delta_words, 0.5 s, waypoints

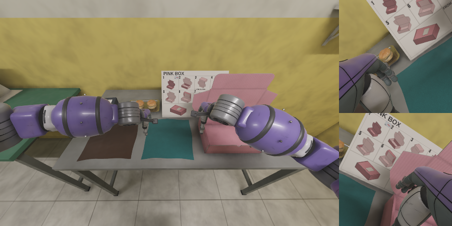R 147 398 350, -5 99 10, 14 -9 99, 96, tips 15 -12 123, 21 106 124, 4 106 125, -13 107 122. L -112 456 363, 0 100 0, -3 0 -100, 69, tips 15 -5 125, 21 -89 126, 4 -89 125, -12 -90 122. Base. Head 0 45. Camera 580, 0 71 71, 100 0 0

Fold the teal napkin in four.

R left 41 up 12 near 20 tipnear 5 ccw 8 tipright 3t500500500i500500500r500500500 L right 0t500500500i500500500m500500500r500500500 B500500500
